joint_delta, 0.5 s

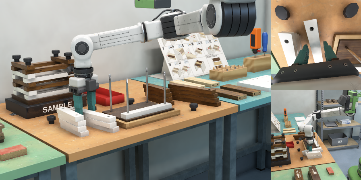R joints 19 82 -98 82 -97 81 48, 805 224 849, 0 0 -100, 29 -96 0, 48. Torso joints 385. Base. Camera -577 856 1280, 83 -50 -23, -52 -85 -3

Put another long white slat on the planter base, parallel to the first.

R500500500499500500500453 B500500500
